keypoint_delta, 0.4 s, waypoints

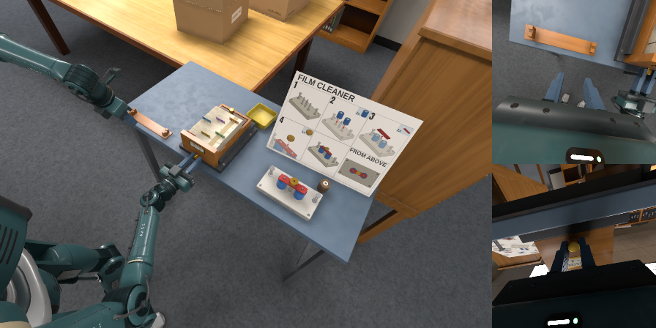R -130 731 496, 55 0 84, -84 2 55, 21. L -352 628 577, 17 95 27, 83 1 -55, 37. Base. Camera 771, 6 83 55, 100 -7 0

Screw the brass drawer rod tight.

R500501500479516514521488486 L501500499500500501500500501 B500500500
